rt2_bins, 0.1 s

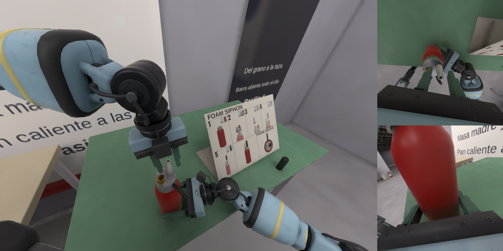R 368 129 55, -29 94 -19, 95 30 0, 76. L 386 111 245, 2 -11 -99, 51 -85 10, 37. Base. Head 12 37. Camera 199 18 524, 78 17 -60, 21 -98 0

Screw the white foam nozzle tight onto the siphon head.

0 128 128 128 128 128 128 106 128 128 129 131 130 164 169 128 128 128 128 128
